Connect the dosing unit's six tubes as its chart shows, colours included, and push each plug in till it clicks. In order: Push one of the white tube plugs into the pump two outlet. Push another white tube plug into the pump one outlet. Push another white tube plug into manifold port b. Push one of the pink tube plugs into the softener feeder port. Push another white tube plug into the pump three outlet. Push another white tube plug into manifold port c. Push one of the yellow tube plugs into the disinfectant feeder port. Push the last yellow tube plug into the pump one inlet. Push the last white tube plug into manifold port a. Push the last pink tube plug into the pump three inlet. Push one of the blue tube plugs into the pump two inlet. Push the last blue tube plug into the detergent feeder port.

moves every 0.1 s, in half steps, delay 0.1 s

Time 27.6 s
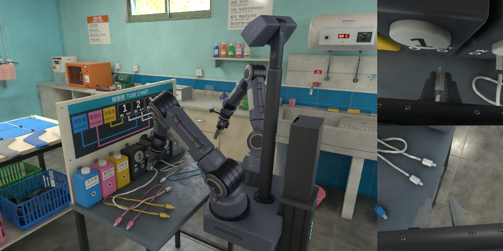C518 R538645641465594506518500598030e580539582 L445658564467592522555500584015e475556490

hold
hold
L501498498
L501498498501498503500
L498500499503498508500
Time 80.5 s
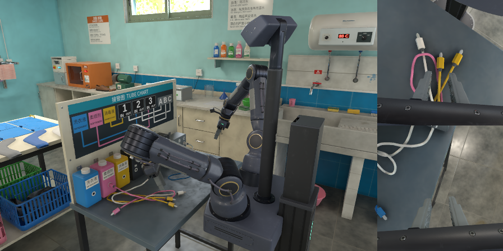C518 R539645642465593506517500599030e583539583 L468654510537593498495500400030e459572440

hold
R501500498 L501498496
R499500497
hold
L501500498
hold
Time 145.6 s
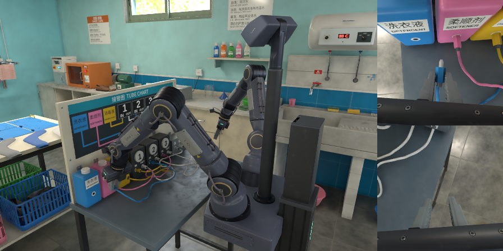C518 R538645642465593506517500598030e580539583 L412650501471592525565499576017e480547452

L465538484499484502500
L487524495
L500508500
hold
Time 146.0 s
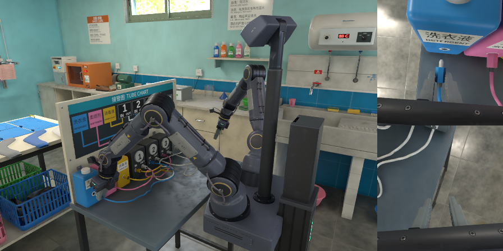C518 R538645642465593506517500598030e580539583 L402658497467592521554500584017e473552456

hold
hold
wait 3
L502500501
hold
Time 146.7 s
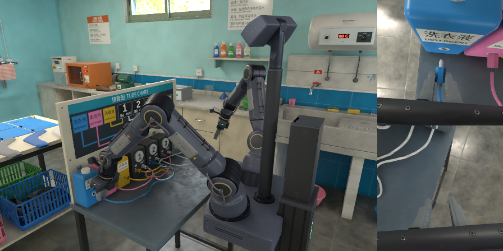C518 R538645642465593506517500598030e580539583 L403658497467592521554500584017e473552456

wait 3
L499498502502500501500
L496498505503500503500
L487500510502500505500
L481500516502502505500
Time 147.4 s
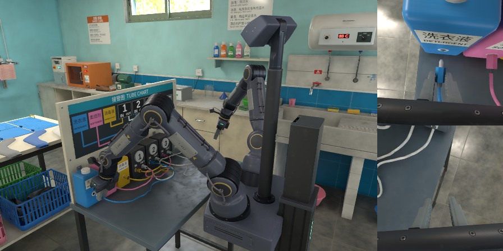C518 R538645642465593506517500598030e580539583 L402658498467592522554500584017e472552456

L473500520
L469500520502500501500
L469498518
L471498519
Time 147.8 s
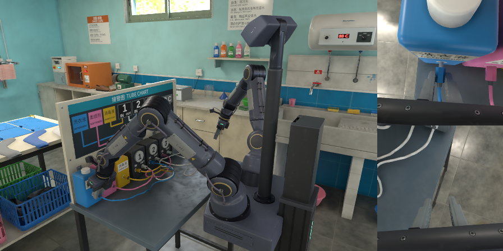C518 R538645642465593506517500598030e580539583 L397658501465591523554500584017e470555458

L472498517
L477498515
R498500499
L478500513
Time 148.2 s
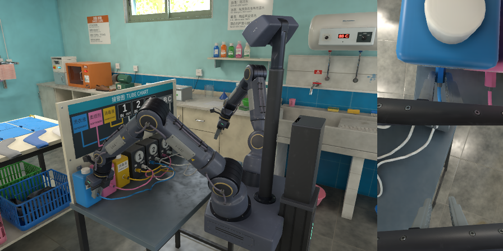C518 R539645641465593506517500599030e580539583 L396658502467592522554499584017e468556459

L484500509
L492500505
L497498501
L503498499
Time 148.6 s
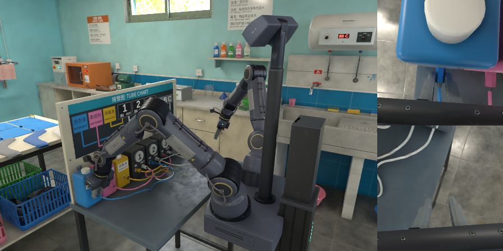C518 R539645642465593506517500598030e580539583 L396658502467592522554499584017e468556459

L503498499
L503498499
hold
hold
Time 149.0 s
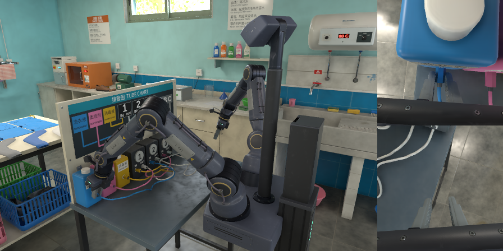C518 R538645642465593506517500598030e580539583 L396659502465591523554500584017e469555458

hold
L503498499500500500510
hold
hold
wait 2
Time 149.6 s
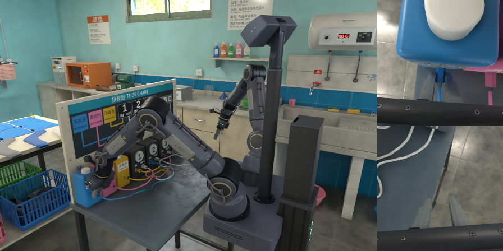C518 R538645642465593506517500598030e580539583 L396659502465591523554500584019e469555458

hold
L503496499
L503488497
L507476494
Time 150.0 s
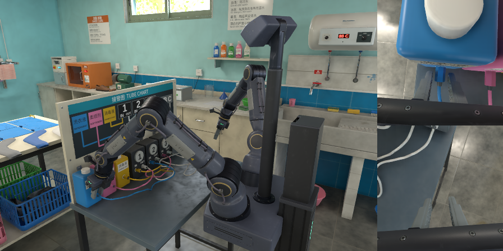C518 R538645642465593506517500598030e580539583 L396658502465591523554500584027e469555458

L514448491
L525426484500500500523
L549426468498500499500
L572438453498500495500
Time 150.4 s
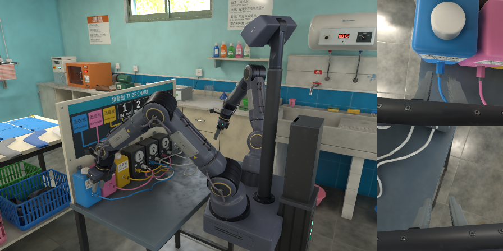C518 R538645642465593506517500598030e580539583 L400647499465591523554500584027e475550455

L592466441497500492500
L595488438495500492500
L573500451494500493500
L544500470
